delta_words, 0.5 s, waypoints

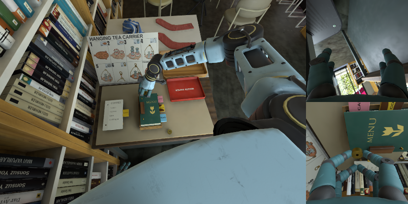R -58 619 416, -34 94 -2, 7 0 -100, 19, tips 19 -17 131, 19 19 131, -19 6 127, -19 -6 127. L -137 880 11, 52 66 54, -30 -46 84, 112, tips 19 66 131, 19 -66 131, -19 -66 131, -19 66 131. Base. Head -27 60. Camera 1529, 0 87 50, 100 0 0

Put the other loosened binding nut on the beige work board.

R right 7 down 59 away 90 cw 5 close 15t500512496i500481492m500493497r500507496 L tipaway 0 B500500500 E500499
